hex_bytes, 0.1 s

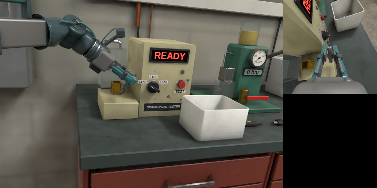R -21 173 736, 77 58 26, 16 22 -96, 17. Camera 320, 2 29 96, 100 -8 0

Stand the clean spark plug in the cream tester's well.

7F67637A585C8B3794FFF
